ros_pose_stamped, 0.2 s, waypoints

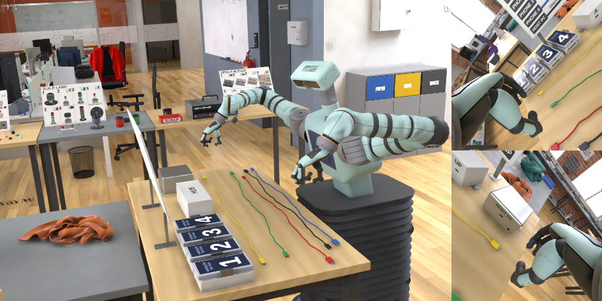R 501 -329 132, 0 0 -100, 100 0 0, 18, tips 14 17 91, 14 59 91, 5 37 63. L 411 456 206, 0 0 -100, -100 0 0, 18, tips 14 -18 91, 14 -60 92, 5 -37 63. Base. Camera 978 1626 696, -26 -93 -28, -96 28 -5
right_pose: {position: {x: 0.5005, y: -0.3287, z: 0.1317}, orientation: {x: -0.708, y: -0.706, z: 0.001, w: 0.001}}
right_gripper: {position: 0.0177}
right_thumb: {thumb_x: 0.0140, thumb_y: 0.0174, thumb_z: 0.0906}
right_index: {index_x: 0.0143, index_y: 0.0586, index_z: 0.0915}
right_middle: {middle_x: 0.0053, middle_y: 0.0368, middle_z: 0.0627}
left_pose: {position: {x: 0.4114, y: 0.4561, z: 0.2061}, orientation: {x: 0.707, y: -0.707, z: 0.001, w: 0.002}}
left_gripper: {position: 0.0180}
left_thumb: {thumb_x: 0.0137, thumb_y: -0.0176, thumb_z: 0.0908}
left_index: {index_x: 0.0139, index_y: -0.0597, index_z: 0.0917}
left_middle: {middle_x: 0.0049, middle_y: -0.0367, middle_z: 0.0626}
base: {forward: 0.0000, left: 0.0000, turn_left: 0.000}

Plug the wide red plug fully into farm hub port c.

right_pose: {position: {x: 0.5003, y: -0.3285, z: 0.1316}, orientation: {x: -0.708, y: -0.706, z: 0.001, w: 0.001}}
right_gripper: {position: 0.0165}
right_thumb: {thumb_x: 0.0140, thumb_y: 0.0180, thumb_z: 0.0901}
right_index: {index_x: 0.0145, index_y: 0.0580, index_z: 0.0914}
right_middle: {middle_x: 0.0053, middle_y: 0.0367, middle_z: 0.0626}
left_pose: {position: {x: 0.4049, y: 0.4908, z: 0.1707}, orientation: {x: 0.707, y: -0.707, z: 0.000, w: 0.001}}
left_gripper: {position: 0.0168}
left_thumb: {thumb_x: 0.0137, thumb_y: -0.0181, thumb_z: 0.0902}
left_index: {index_x: 0.0139, index_y: -0.0583, index_z: 0.0912}
base: {forward: 0.0001, left: 0.0001, turn_left: 0.000}
